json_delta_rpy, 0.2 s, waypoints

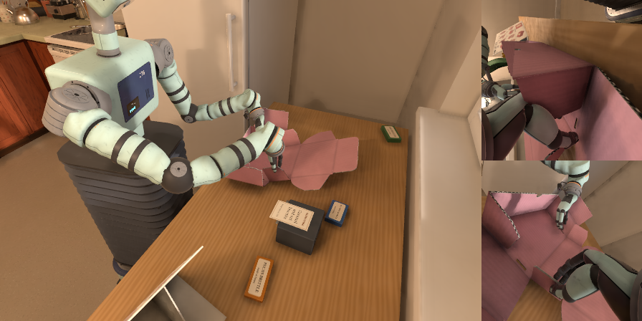R 553 29 861, 11 -9 -99, 11 99 -8, 8, tips 13 29 104, 18 49 105, 3 50 105. L 502 266 807, 70 7 -71, 1 99 10, 34, tips 13 -15 104, 18 -61 105, 4 -63 105. Base. Camera 621 -710 1497, -20 75 -63, 97 24 -2

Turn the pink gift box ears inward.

{"right": {"position": {"x": 1.9, "y": 0.5, "z": 0.0}, "rotation": {"roll": -0.1, "pitch": 0.5, "yaw": -0.5}, "grip": 0.02, "thumb": {"thumb_x": 0.0, "thumb_y": 4.0, "thumb_z": 0.0}, "index": {"index_x": 0.0, "index_y": -5.0, "index_z": 0.0}, "middle": {"middle_x": 0.0, "middle_y": -4.0, "middle_z": 0.0}}, "left": {"position": {"x": 1.1, "y": -0.1, "z": -3.9}, "rotation": {"roll": -0.2, "pitch": -0.6, "yaw": -0.4}, "grip": 0.00, "thumb": {"thumb_x": 3.0, "thumb_y": -28.0, "thumb_z": -9.0}, "index": {"index_x": 0.0, "index_y": 16.0, "index_z": -5.0}, "middle": {"middle_x": 0.0, "middle_y": 8.0, "middle_z": -3.0}}, "base": {"forward": 0.6, "left": -0.8, "turn_left": 0.0}}
